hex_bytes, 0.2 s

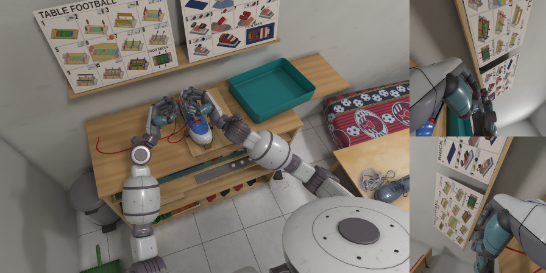R -89 764 664, -96 -26 -10, -10 -1 99, 6, tips 24 39 133, 26 77 135, 9 54 92. L -106 785 665, 88 -33 35, 37 0 -93, 0, tips 24 -49 133, 28 -64 136, 9 -56 78. Base. Camera 1826, 0 84 54, 100 0 0

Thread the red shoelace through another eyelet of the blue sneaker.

800800800800800800FFF7FF84F8018007BD800800800800800800800800800800FFB800800800800800800800800800800800800
